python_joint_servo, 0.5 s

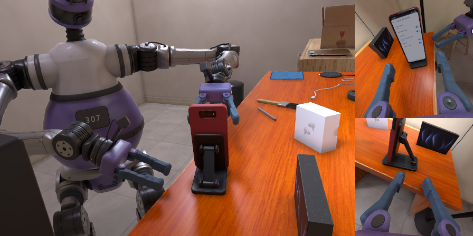R joints 69 9 -71 69 -111 28 -5, 666 115 36, 51 77 -38, 84 -55 0, 43. L joints 73 73 -74 113 68 -24 19, 589 285 107, 80 -48 -36, -52 -86 0, 96. Torso joints 14. Camera 1163 8 360, -89 28 -36, 34 94 -9
right.servo_j([1.204, 0.166, -1.240, 1.199, -1.931, 0.489, -0.081])
right.gripper.move(0.043)
left.servo_j([1.281, 1.280, -1.296, 1.969, 1.186, -0.416, 0.334])
left.gripper.move(0.096)
torso.move(0.014)

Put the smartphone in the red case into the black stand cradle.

finish()
